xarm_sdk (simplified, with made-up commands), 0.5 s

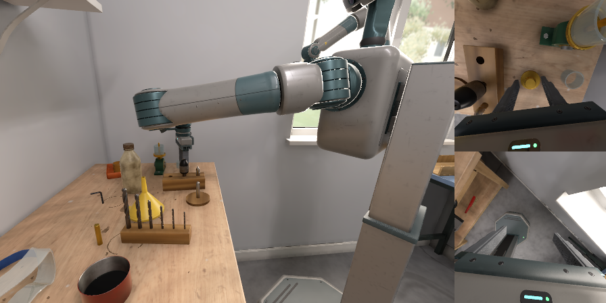R 369 -242 324, 0 0 -100, 0 -100 0, 128. L 616 322 30, 0 0 -100, 95 -32 0, 60. Base. Camera -157 773 407, 70 -65 -30, -67 -74 4
right.set_servo_cartesian([369.2, -241.6, 324.4, -180.0, 0.1, 0.0])
right.set_gripper_position(850)
left.set_servo_cartesian([616.2, 321.9, 29.6, -179.9, -0.1, 71.2])
left.set_gripper_position(398)
base.move(0.0, 0.0, 0.0)

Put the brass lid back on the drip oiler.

right.set_servo_cartesian([369.0, -241.8, 324.4, -180.0, 0.1, 0.0])
left.set_servo_cartesian([616.3, 321.6, 26.5, -180.0, -0.1, 71.4])
left.set_gripper_position(133)
base.move(0.1, 0.0, 0.0)
